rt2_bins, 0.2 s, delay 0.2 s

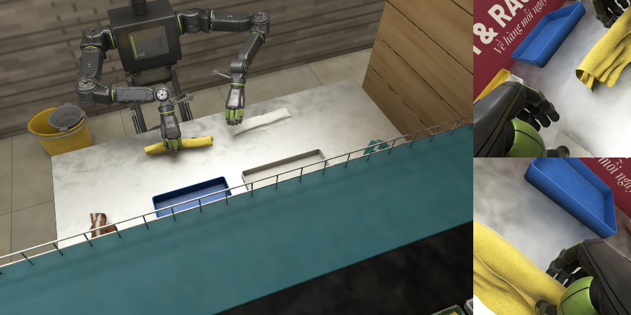R 554 -11 901, -2 0 -100, 100 -9 -2, 28, tips 16 26 124, 21 70 125, 4 68 125, -13 66 122, -28 66 109. L 524 240 930, 15 -8 -99, -85 49 -17, 33, tips 15 -23 124, 21 -71 125, 4 -71 125, -12 -71 121, -27 -73 110. Base. Camera 1706 -130 2164, -61 20 -77, 34 94 -2

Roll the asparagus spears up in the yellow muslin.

0 132 128 136 131 127 130 221 128 128 128 128 128 128 128 128 128 128 128 128 128 128 128 128 128 128 128 128 128 166 128 128 128 128 128 128 128 128 128 128 128 128 128 128 128 128 128 128
